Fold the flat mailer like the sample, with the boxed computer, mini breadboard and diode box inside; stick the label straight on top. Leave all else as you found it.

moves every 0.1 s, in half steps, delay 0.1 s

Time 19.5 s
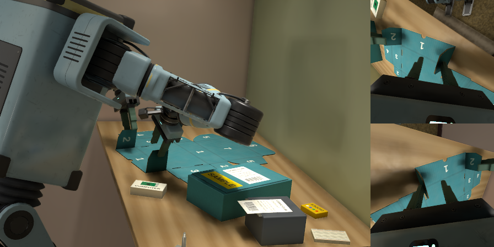C516 R484644687475587543456450575044e535593593 L463644726525587457456550575044e376581771

R473538544 L528536454
R480542532 L518542466
R488540521 L511540478
R494530510 L506532490
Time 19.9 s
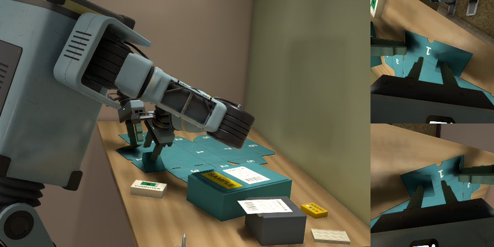C516 R479652696475587543456450575044e531600605 L469652717525587457456550575044e385587769

R497522505 L503520495e508504498
L501510498
R501500498499500497500 L500500500503500499500
R504482493495500485500 L497484505515500498500
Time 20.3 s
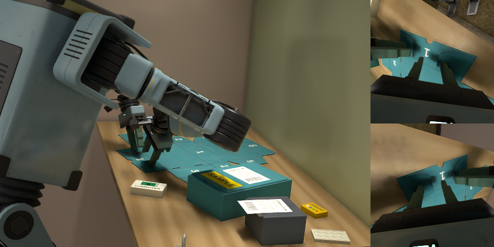C516 R479655696475587543456450575044e530602606 L469655716525587457456550575044e386587769

R507466485487502471500 L490466513531498495500
R518458466485504463500e512458531 L476460535538496495500
R529466445485504463500e516458512 L465468554538496495500
R536494437485506463500e512474500 L464494563538496495500
